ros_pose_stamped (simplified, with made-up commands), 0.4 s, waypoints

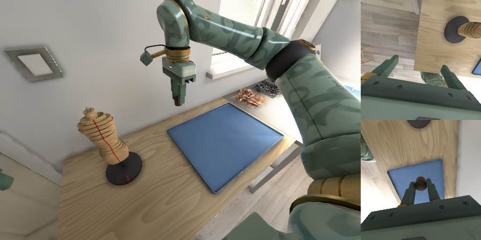R 511 -201 301, 0 0 -100, 100 9 0, 29. L 414 256 298, 0 0 -100, 0 -100 0, 110. Base. Head -28 42. Camera 194 -39 519, 66 -35 -67, -47 -88 0
right_pose: {position: {x: 0.5115, y: -0.2011, z: 0.3006}, orientation: {x: -0.674, y: -0.738, z: 0.001, w: 0.000}}
right_gripper: {position: 0.0287}
left_pose: {position: {x: 0.4138, y: 0.2556, z: 0.2978}, orientation: {x: -1.000, y: 0.000, z: 0.001, w: 0.001}}
left_gripper: {position: 0.1100}
base: {forward: 0.0000, left: 0.0000, turn_left: 0.000}
head: {pan: -0.490, tilt: 0.731}

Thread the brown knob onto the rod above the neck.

right_pose: {position: {x: 0.5336, y: -0.0888, z: 0.3524}, orientation: {x: -0.674, y: -0.739, z: -0.002, w: 0.000}}
right_gripper: {position: 0.0263}
left_pose: {position: {x: 0.4139, y: 0.2558, z: 0.2979}, orientation: {x: -1.000, y: 0.000, z: 0.000, w: 0.000}}
base: {forward: 0.0000, left: -0.0001, turn_left: 0.000}
